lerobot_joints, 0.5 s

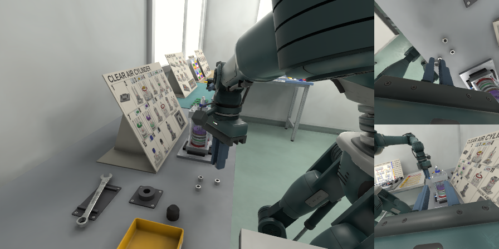R joints 40 70 -67 85 -5 70 -117, 424 -256 966, 12 99 -1, 99 -12 0, 34. L joints 86 39 -108 116 -103 73 120, 375 131 865, 1 0 -100, 65 -76 0, 12. Torso joints 416. Base. Camera 376 608 1143, 16 -92 -37, -98 -20 7
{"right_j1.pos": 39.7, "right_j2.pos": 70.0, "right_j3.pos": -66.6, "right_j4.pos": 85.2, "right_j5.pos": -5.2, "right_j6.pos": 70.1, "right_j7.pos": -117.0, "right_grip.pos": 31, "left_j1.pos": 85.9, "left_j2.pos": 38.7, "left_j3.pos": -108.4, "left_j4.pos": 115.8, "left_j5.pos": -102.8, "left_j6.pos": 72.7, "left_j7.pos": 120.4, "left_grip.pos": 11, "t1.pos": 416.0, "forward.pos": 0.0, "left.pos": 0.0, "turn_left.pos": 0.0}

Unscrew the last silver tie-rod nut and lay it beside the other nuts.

{"right_j1.pos": 39.7, "right_j2.pos": 70.0, "right_j3.pos": -66.6, "right_j4.pos": 85.4, "right_j5.pos": -5.2, "right_j6.pos": 70.1, "right_j7.pos": -116.9, "right_grip.pos": 31, "left_j1.pos": 79.4, "left_j2.pos": 38.4, "left_j3.pos": -114.1, "left_j4.pos": 111.2, "left_j5.pos": -111.0, "left_j6.pos": 65.6, "left_j7.pos": 114.5, "left_grip.pos": 0, "t1.pos": 416.0, "forward.pos": 0.0, "left.pos": 0.0, "turn_left.pos": 0.0}
